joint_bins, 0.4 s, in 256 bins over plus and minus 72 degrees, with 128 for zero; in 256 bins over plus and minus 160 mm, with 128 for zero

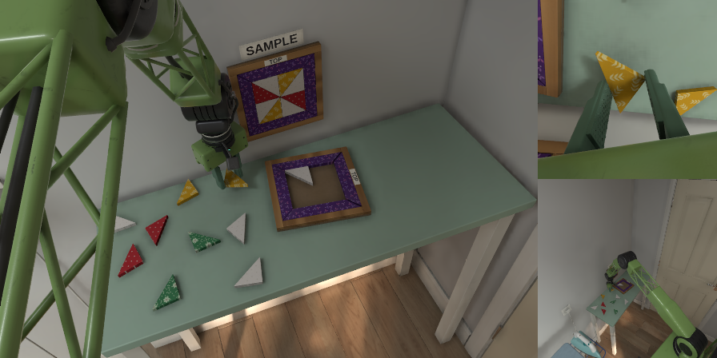R joints 2 64 82 0 34 -41, 995 -35 43, 0 0 -100, -62 78 0, 40. Torso joints 816. Base. Camera 333 -200 759, 67 8 -74, -2 -99 -12

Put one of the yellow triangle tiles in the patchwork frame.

138 128 127 128 129 105 3 128 128 128 128
